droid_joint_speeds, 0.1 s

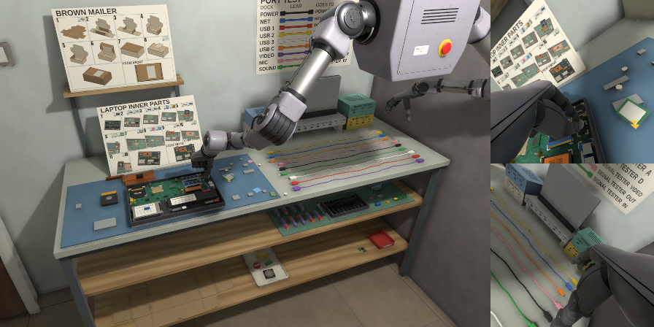R joints -37 43 125 26 -44 13, 320 -370 172, 0 0 -100, 97 25 0, 96, tips 15 -12 123, 26 105 124, 5 106 125, -16 106 122, -40 102 103. L joints -24 42 83 30 -25 19, 328 574 56, 0 2 -100, -97 -23 0, 0, tips 14 -39 125, 21 -53 126, 5 -45 62, -12 -42 56, -28 -40 51. Torso joints 628. Base. Camera -831 858 814, 80 -31 -52, -36 -93 0

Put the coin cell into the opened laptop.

[0.00, 0.00, 0.00, 0.00, 0.00, 0.00, 0.00, 0.000, 0.000, 0.000, 0.000, 0.000, 0.000, 0.000, 0.000, 0.000, 0.000, 0.000, 0.000, 0.000, 0.000, 0.000, 0.00, 0.00, -0.02, 0.03, 0.02, -0.03, 1.00, 0.000, 0.000, 0.000, 0.000, 0.000, 0.000, 0.000, 0.000, 0.000, 0.000, 0.000, 0.000, 0.000, 0.000, 0.000, 0.000, 0.000, 0.000, 0.00]
